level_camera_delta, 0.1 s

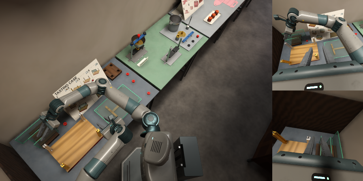R -538 1234 321, -49 67 -56, -76 -1 65, 28. L -137 1083 379, -51 71 49, 69 0 72, 45. Base. Camera 1437, 5 87 48, 100 -6 0

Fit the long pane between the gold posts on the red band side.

R462499551506499497500 L500500500500500500500 B500500500
